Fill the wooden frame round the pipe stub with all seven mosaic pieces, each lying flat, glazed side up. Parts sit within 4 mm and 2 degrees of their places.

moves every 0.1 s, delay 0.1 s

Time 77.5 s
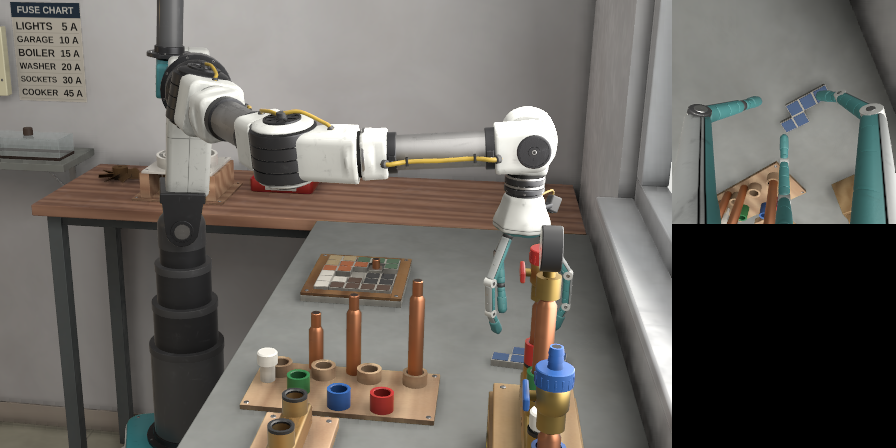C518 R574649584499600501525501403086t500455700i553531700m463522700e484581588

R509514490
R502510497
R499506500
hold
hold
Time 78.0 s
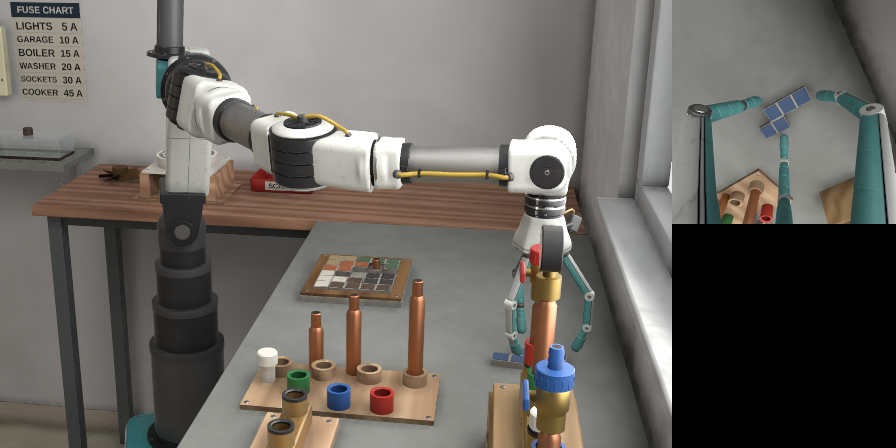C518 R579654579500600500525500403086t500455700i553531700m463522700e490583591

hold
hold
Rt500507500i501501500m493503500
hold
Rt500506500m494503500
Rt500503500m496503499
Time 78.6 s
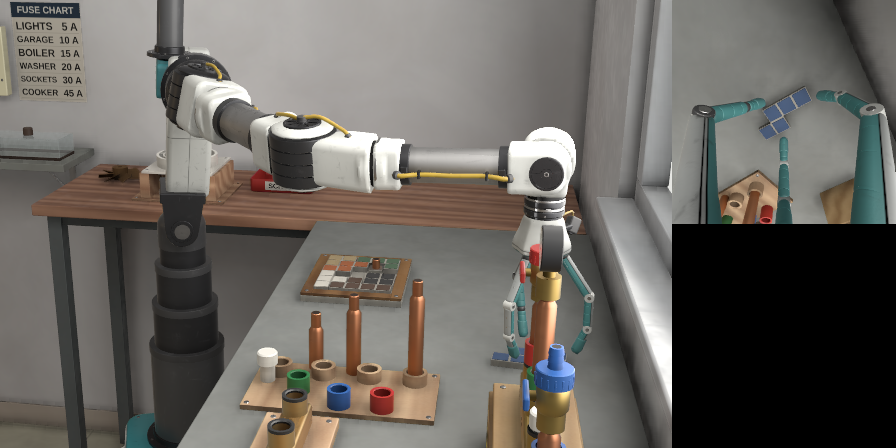C518 R579655579500600500525500403087t500462700i554531700m457524700e489583591

Rt500502500
hold
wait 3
R498501502
R498504502
R498508502
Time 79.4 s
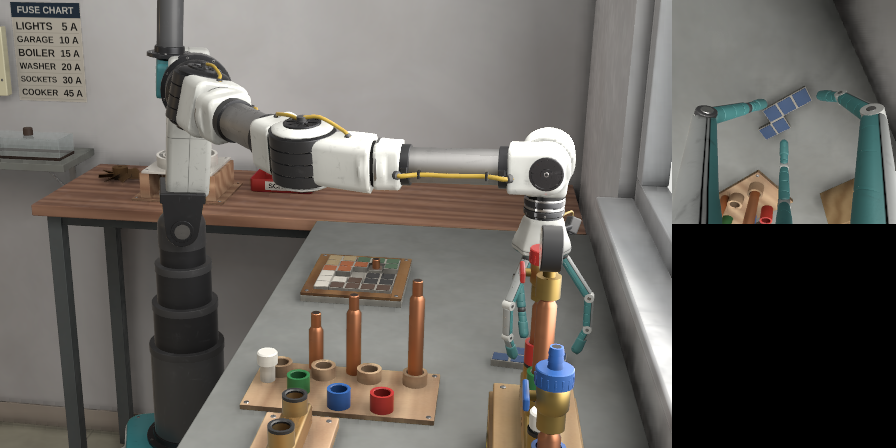C518 R579655579500600500525500403088t500464700i554531700m454527699e489583591

R499510502
R499509502
R499507501
hold
R498501501
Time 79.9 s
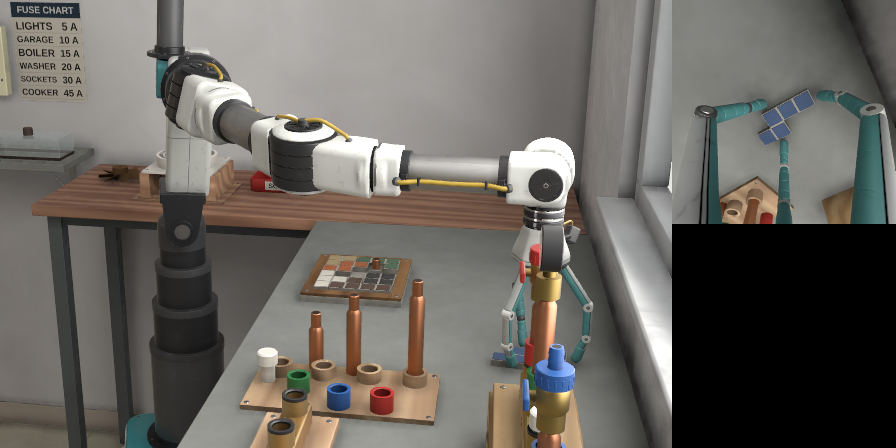C518 R579659579500600500525500403088t500464700i554531700m454527699e489584591

hold
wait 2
Rt500505500i493496500m506496500
hold
Rt500505500i494496500m506496500
Rt500505500i495497499m505497500
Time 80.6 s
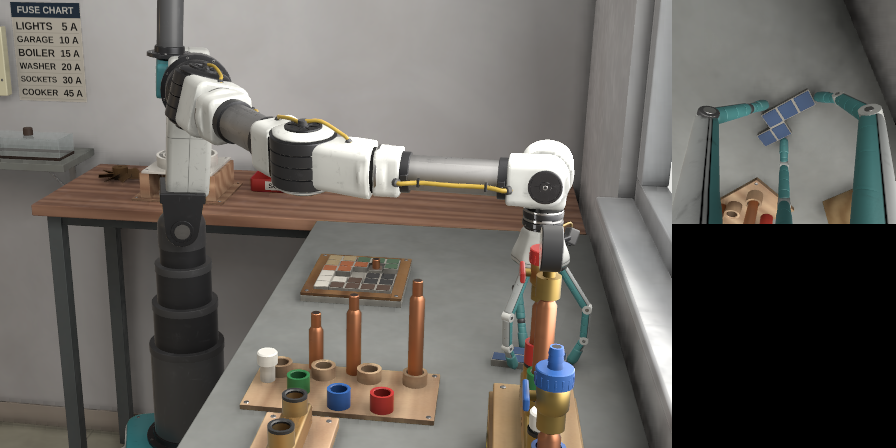C518 R579660579500600500525500403078t500468700i549528700m458524699e489584591

Rt500505500
Rt500505500i496498499m505498500
Rt500505500i494497500
Rt500506499i493496500m506497500
Rt500507499
Rt500508498i493495500
Rt500509498i494494500m507495499
hold
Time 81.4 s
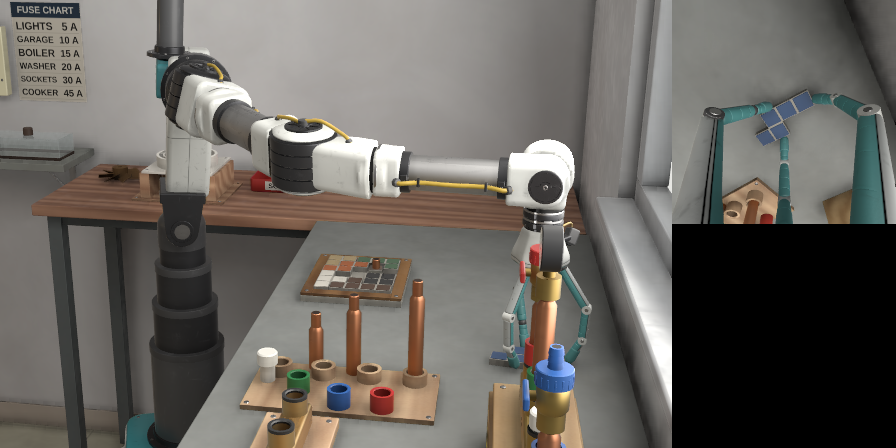C518 R579659579500600500525500403071t500473700i546527699m460524700e489584591

hold
R499493501
R499486501
R499477501
R498472501
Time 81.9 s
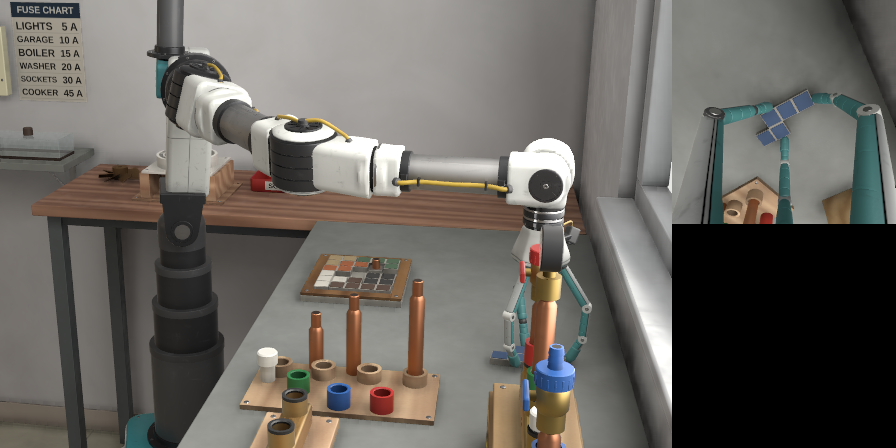C518 R579658579500600500525500403071t500473700i546527700m461524700e489584591

R498477501
hold
R498493502
hold
hold
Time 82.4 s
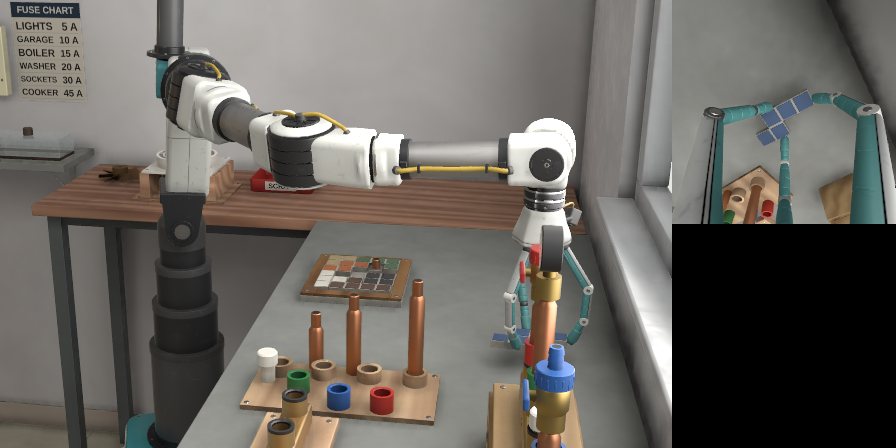C518 R579651579500600500525500403071t500473700i546527700m461524700e489582591

hold
R499498501
R498498503
R491497512
R481496524500499500500
R471494538
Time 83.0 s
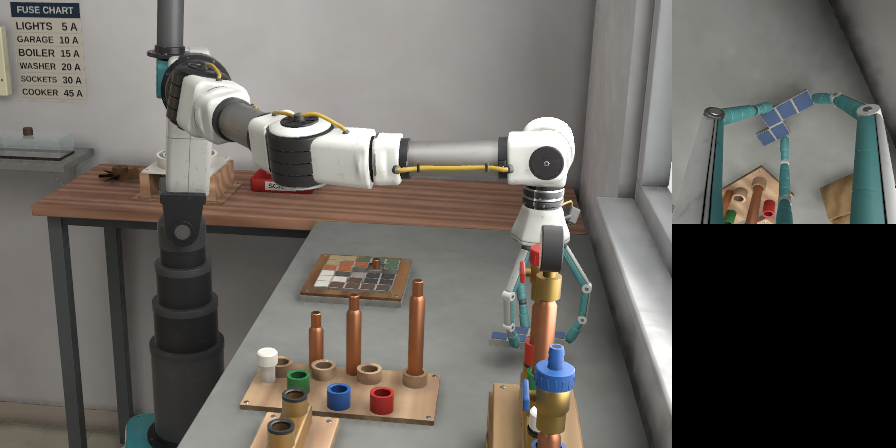C518 R578651580500600500525500403071t500474700i546527700m461524700e489582590

R463493548500498500500
R459493555500498500500
R457493557500497500500
R456493558
R456493558501498501500
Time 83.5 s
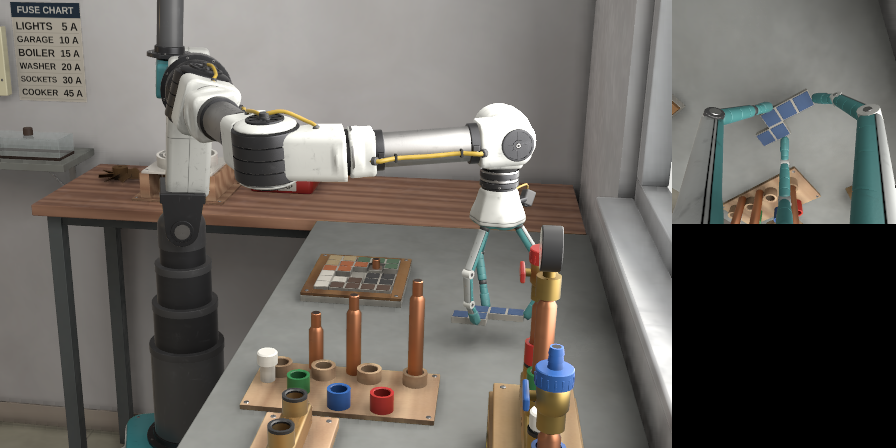C518 R564649599501600499528499404071t500474700i546527700m461524700e476580584

R457494558501498501500
R457494558501498501500
R457494557501497501500
R457495558
R457495557501497501500
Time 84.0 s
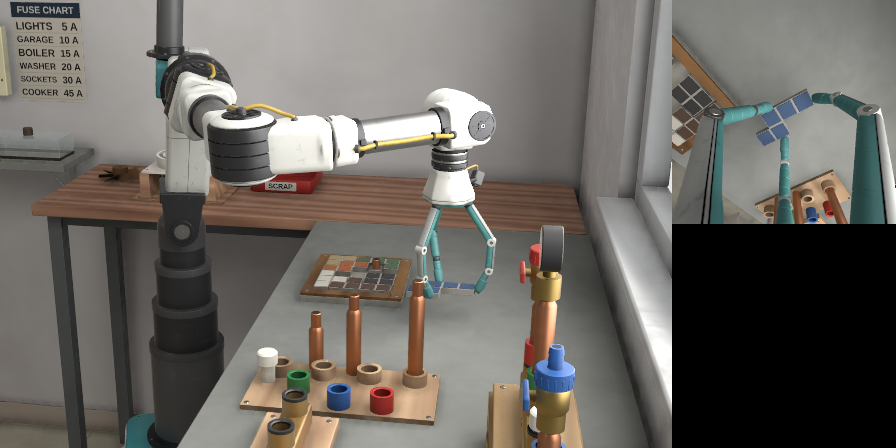C518 R545647624501600499531499405071t500474700i546527700m461524700e467578580

R457496557
R457496557501498500500
R457497558501498500500
R457499558501497500500
R458501556500497501500
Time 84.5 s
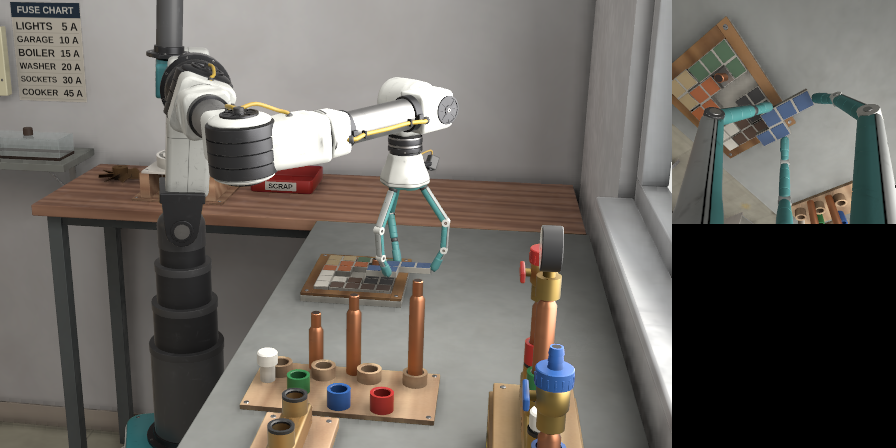C518 R529646646501600500534499406071t500474700i546527700m461524700e469579581

R463505549
R470509539500498501500e515503505
R481513525
R489513513
R495511505
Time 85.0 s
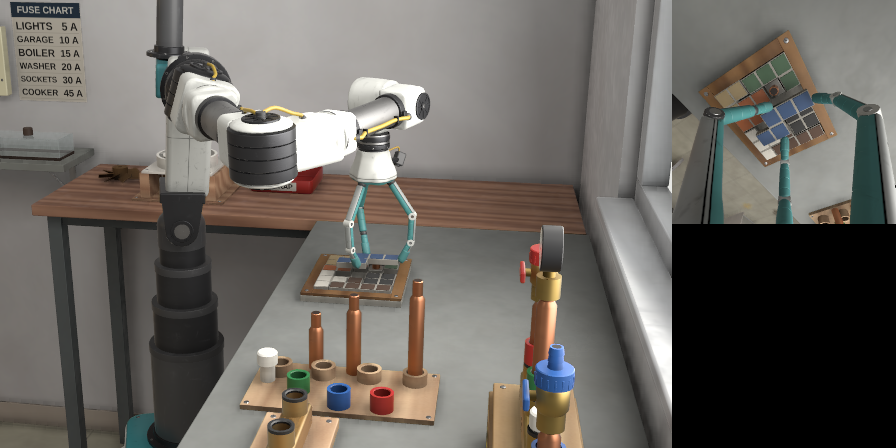C518 R518650660500600499537499407071t500474700i546527700m461524700e475580583

R498507502501499500500
hold
R499500501
R499499501500500500500
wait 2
R499499501
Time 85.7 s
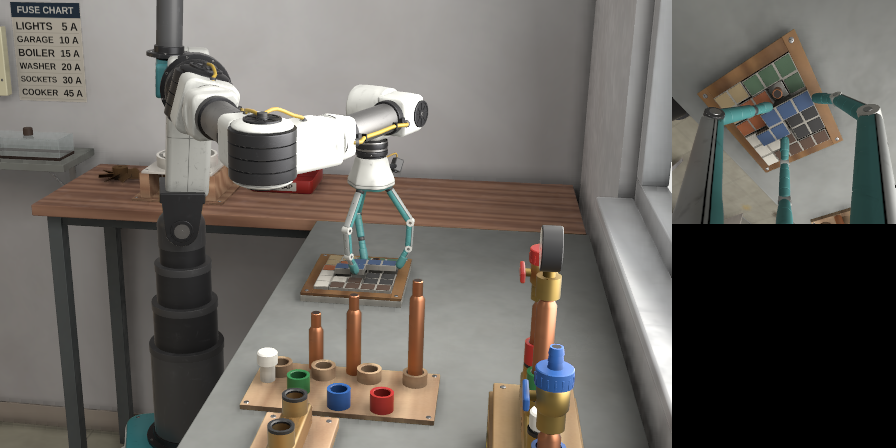C518 R518652661500600500537500407071t500474700i546527700m461524700e475581583

R499500501499500501500
R499501502
R499502502
R498502501
R498502501
hold
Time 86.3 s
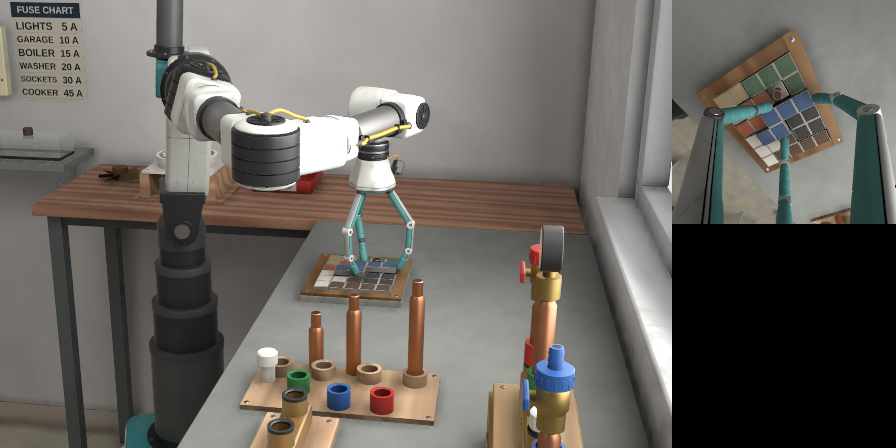C518 R517654661499600499537500407071t500474700i546527700m461524700e476581584

R499501501
hold
hold
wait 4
Rt500495500i508504500m492504500
hold
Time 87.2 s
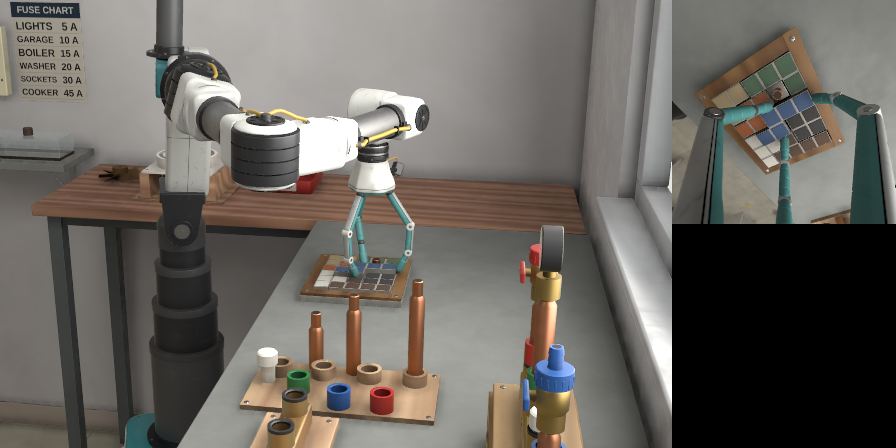C518 R517654661499600499537500407071t500474700i546527700m461524700e476581584

Ri508504499m492504500
Rt500495500i502502500m497502500
Rt500495500i499500500m500499500
hold
Ri498499500
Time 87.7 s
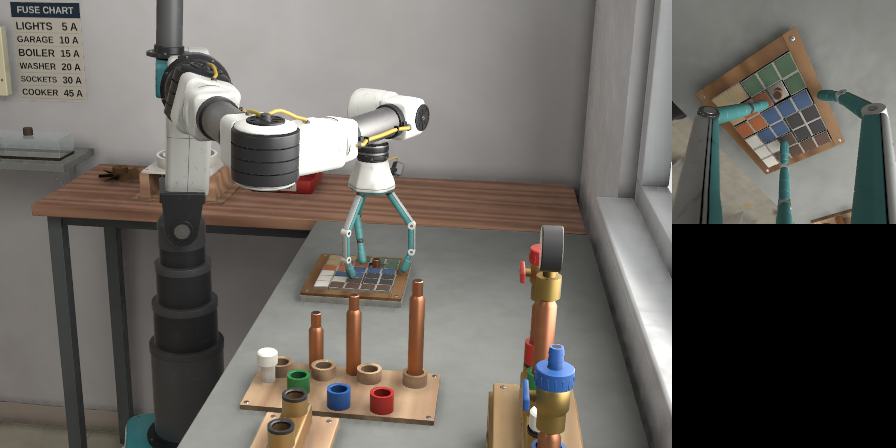C518 R517654661499600499537500407088t500465700i554531699m453528700e476581584

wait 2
R499490501t500484500i492496500m502499500
R499480501t500478500i497499500m497502500
R499464501t500480499i502501500m494503500
R498453501
R498445501t500497500
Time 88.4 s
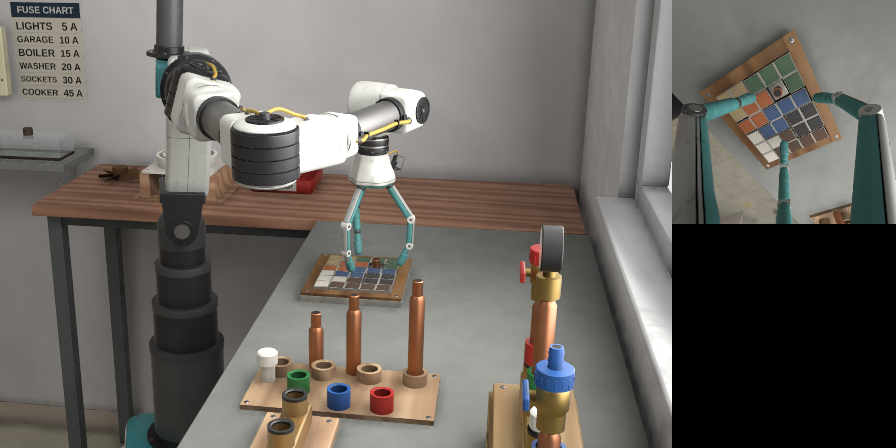C518 R517649661499600499537500407101t500443700i549529700m451529700e476581584

R499443501
R499445501500500500500
R499450501
R498459501
R498467501
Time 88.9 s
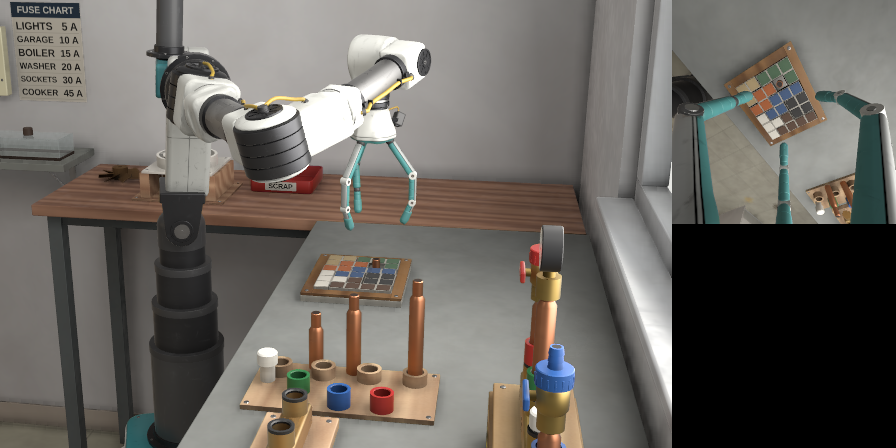C518 R517629661500600500537500407107t500440700i552530699m448530700e479578585

R499476501
R499484502
hold
R499495501
hold
